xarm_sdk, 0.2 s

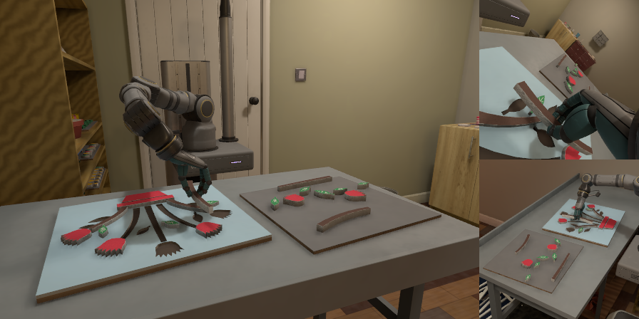R 514 -110 74, 0 0 -100, 1 100 0, 10, tips 12 28 105, 18 50 105, 3 51 105. Base. Camera 1211 -233 329, -92 32 -24, 33 94 -2
arm.set_servo_cartesian([513.6, -110.4, 74.1, -180.0, 0.1, 179.6])
arm.set_gripper_position(106)
arm.move_thumb(12.4, 27.9, 104.5)
arm.move_index(17.8, 50.1, 105.2)
arm.move_middle(3.5, 51.0, 105.3)
base.move(0.0, 0.0, 0.0)

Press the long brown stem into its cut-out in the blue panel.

arm.set_servo_cartesian([504.6, -151.0, 64.5, -179.6, -0.3, 192.4])
arm.set_gripper_position(0)
arm.move_thumb(12.6, 30.4, 103.7)
arm.move_index(17.7, 48.5, 104.6)
arm.move_middle(3.5, 49.7, 104.4)
base.move(0.1, 0.0, 0.0)
